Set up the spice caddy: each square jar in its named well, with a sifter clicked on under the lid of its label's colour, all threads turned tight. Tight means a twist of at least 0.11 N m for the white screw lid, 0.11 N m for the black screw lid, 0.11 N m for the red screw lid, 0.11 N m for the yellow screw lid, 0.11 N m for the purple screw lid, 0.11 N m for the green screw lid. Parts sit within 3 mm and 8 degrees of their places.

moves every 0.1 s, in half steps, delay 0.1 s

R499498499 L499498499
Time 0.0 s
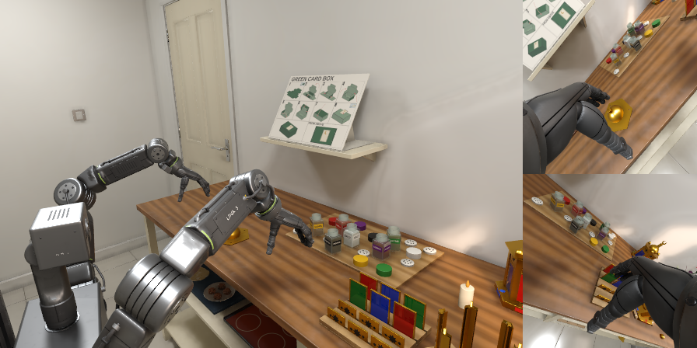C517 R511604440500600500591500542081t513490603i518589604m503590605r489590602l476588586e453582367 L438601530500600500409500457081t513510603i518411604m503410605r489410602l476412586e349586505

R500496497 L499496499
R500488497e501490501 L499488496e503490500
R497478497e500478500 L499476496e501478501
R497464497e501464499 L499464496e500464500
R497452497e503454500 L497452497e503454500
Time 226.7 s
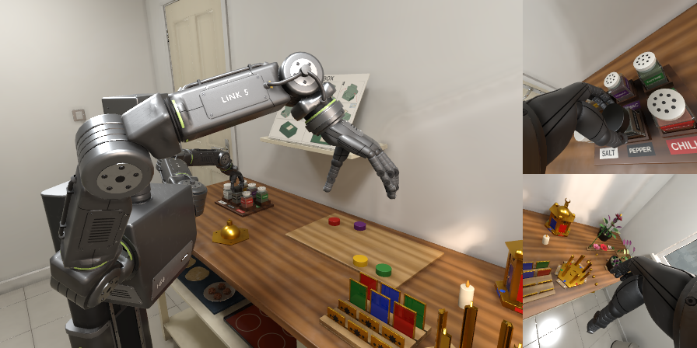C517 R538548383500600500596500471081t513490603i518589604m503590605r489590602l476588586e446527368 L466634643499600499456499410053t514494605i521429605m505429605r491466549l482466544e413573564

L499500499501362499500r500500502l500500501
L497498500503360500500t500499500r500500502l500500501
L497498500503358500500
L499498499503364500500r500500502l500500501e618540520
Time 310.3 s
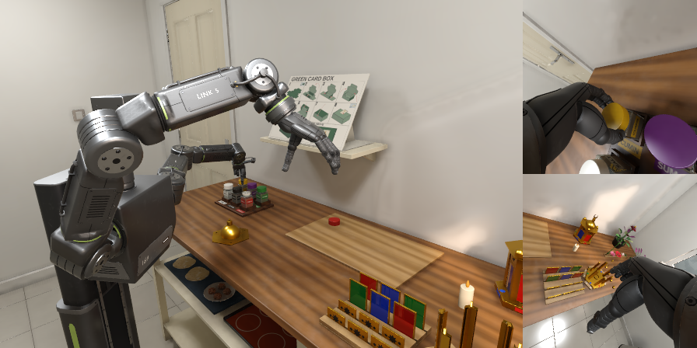C517 R523548418500600500598500478081t513490603i518589604m503590605r489590602l476588586e432527397 L472634671499600500499500400041t513488604i521434605m505434605r491464547l482465543e414582599

L503498500499562499500e473514501
L501498499499588499500
L500498497499610499500
L499498499501622499500
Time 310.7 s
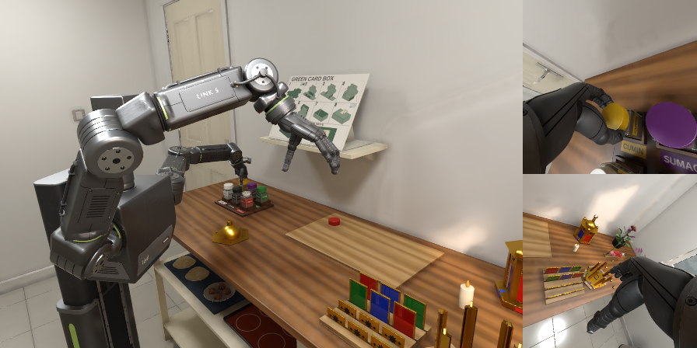C517 R523548418500600500598500478081t513490603i518589604m503590605r489590602l476588586e433527397 L472634672499600499470499405041t513488604i520434605m505434605r491464547l482465543e410584599

L500500500501630499500
L499500501501628499500
L500498497503594497500
L502498496502554496500
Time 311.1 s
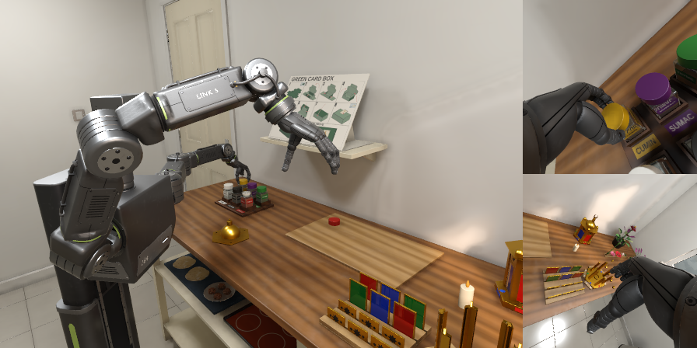C517 R523548418500600500598500478081t513490603i518589604m503590605r489590602l476588586e433527397 L472634672498600499416498446041t513488604i520434605m505435605r491464547l482465543e412591599

hold
hold
hold
L497498497501500501500
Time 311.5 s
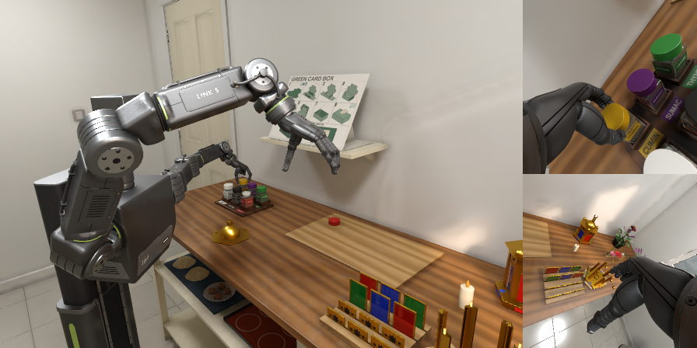C517 R523548418500600500598500478081t513490603i518589604m503590605r489590602l476588586e432527397 L472634672500600500405500467041t513488604i520435605m505435605r491464547l482465543e419592600

hold
hold
hold
L497498497500494500500t500493500i500503500m500503500
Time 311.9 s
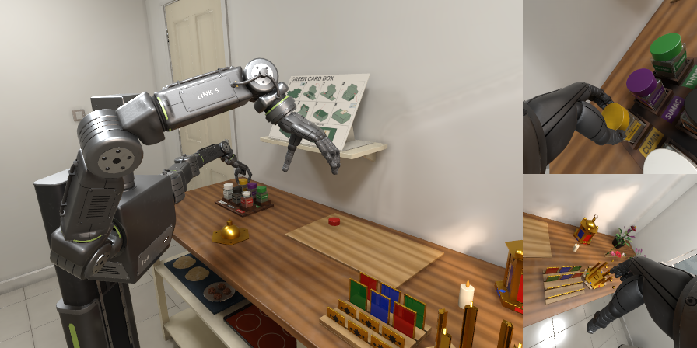C517 R523548418500600500598500478081t513490603i518589604m503590605r489590602l476588586e433527397 L473634672499600501405499467041t513488604i520435605m505435605r491464547l482465543e418592600

L497498497500486500500t500501500i500501500m500501500
L497498497500462500500i500499500m500499500
L497498497500434500500t501501500i500498500m500498500
L497498497500404500500t501501500i500497500m500497500
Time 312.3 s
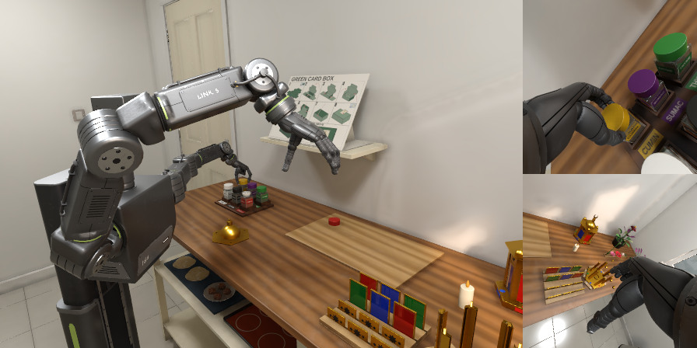C517 R523548418500600500598500478081t513490603i518589604m503590605r489590602l476588586e432527396 L473634672499600500408499460044t512490604i521434605m505434605r491464547l482465543e415592600

L497498497501384499500t501502500i500497500m500497500
L500498497501372499500t500503500i500496500m500496500r500500502l500501503e499448496
L500498497503366497500m500496500r500501503
L501498499503364497500i499498500r500501506l500501505
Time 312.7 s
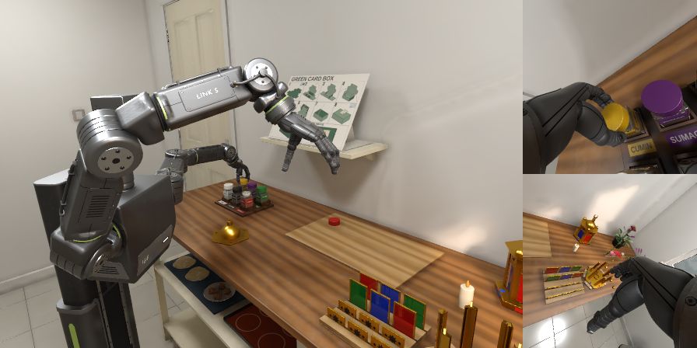C517 R523548418500600500598500478081t513490603i518589604m503590605r489590602l476588586e432527397 L472634672497600499447498415049t513492604i521430605m505431605r491464547l482465543e408585599

L500498500503368497500r500501505
L497498500503404500500r500500503
L497498497503446500500r500500502l500500501
hold
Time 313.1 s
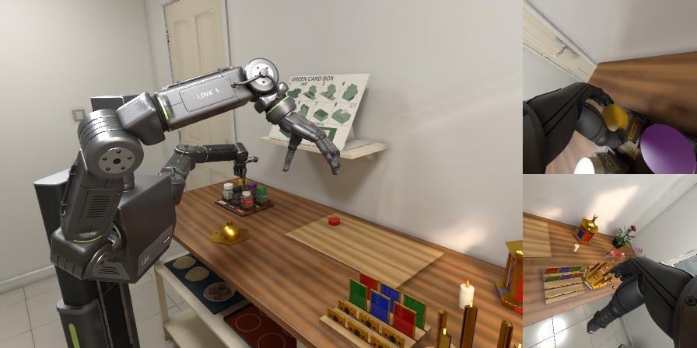C517 R523548418500600500598500478081t513490603i518589604m503590605r489590602l476588586e432527397 L473634672499600499516499401053t513494604i520428605m505428605r491466553l481466548e419582599

Ll501500501
Lr500500501
hold
L500498500499504499500t500494500i500506500m500506500r500501501l500501501
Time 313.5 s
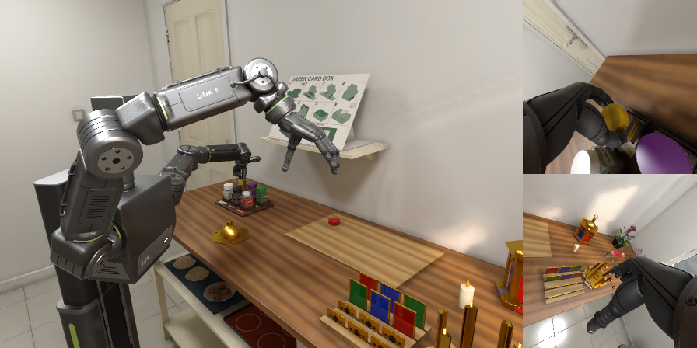C517 R523548418500600500598500478081t513490603i518589604m503590605r489590602l476588586e432527396 L472634672499600500525500403053t513494604i520428605m505428605r491466554l482466549e420583599

L500498500499508499500t500489500i500511500m500511500
L497498500500524500500t500488500i500512500m500512500
L497498500500546500500t500496500i500509500m500503500
L497500497500576500500i500500499m500501499
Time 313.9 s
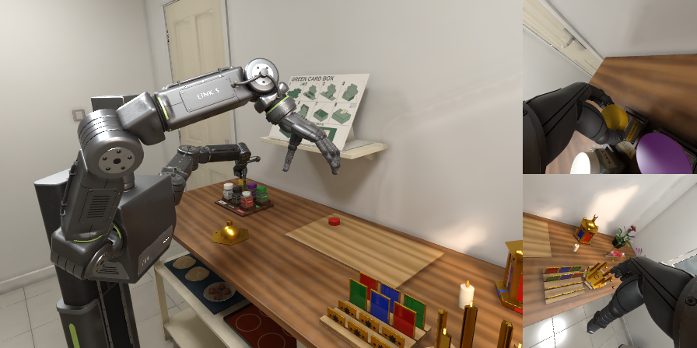C517 R523548418500600500598500478081t513490603i518589604m503590605r489590602l476588586e432527397 L473634672499600499520500402042t513489605i520436606m505434606r491466555l482467550e420583599

L497500497499604499500t500490498i499501499m500502498r500500498l501499498e439506500
L497500497499624499500t500486498i499503499m500505499
L496498498500636497500i499505499m500505499r500500497
L496498501501638499500i500507499m500507499l500500498
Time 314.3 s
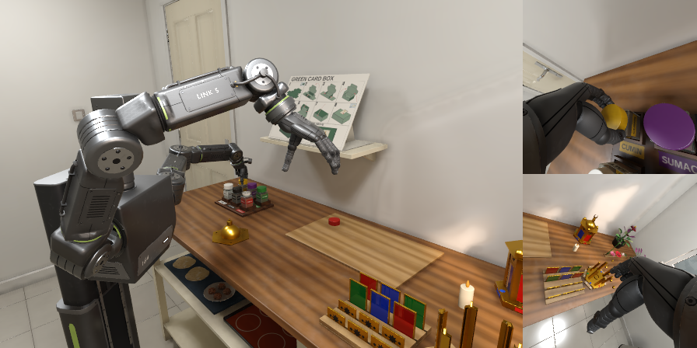C517 R523548418500600500598500478081t513490603i518589604m503590605r489590602l476588586e432527396 L473635671498600498469498405041t514488604i520435605m505434605r491466554l482467549e411583599

L497498503503640497500r500500498
L500498500502618496500r500500498l500500498
L501498499502576496500
L500498497502536496500t498487498r500500498l501499498
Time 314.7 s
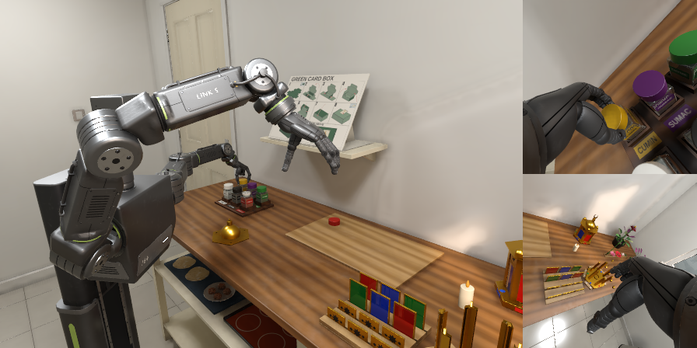C517 R523548418500600500598500478081t513490603i518589604m503590605r489590602l476588586e433527397 L472635672498600500412498453041t514488605i520435605m506434605r492467552l482467547e414591599

hold
Lr500499498l500500498
hold
hold
